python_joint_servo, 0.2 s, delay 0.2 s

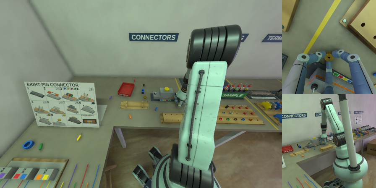R joints 65 22 115 16 39 -128, 162 -399 17, 0 0 -100, 64 77 0, 20, tips 0 -18 145, 16 8 145, -16 9 145. Torso joints 157. Base. Head -45 45. Camera 39 153 609, 50 -50 -71, -70 -71 0
arm.servo_j([1.140, 0.390, 2.006, 0.282, 0.685, -2.228])
arm.gripper.move(0.020)
arm.move_thumb(0.000, -0.018, 0.145)
arm.move_index(0.016, 0.008, 0.145)
arm.move_middle(-0.016, 0.009, 0.145)
torso.move(0.157)
base.move(0.000, 0.000, 0.000)
head.move(-0.779, 0.788)

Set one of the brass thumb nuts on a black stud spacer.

arm.servo_j([1.153, 0.329, 1.985, 0.258, 0.767, -2.208])
arm.gripper.move(0.005)
arm.move_thumb(0.000, -0.008, 0.141)
arm.move_index(0.002, 0.001, 0.138)
arm.move_middle(-0.003, 0.001, 0.138)
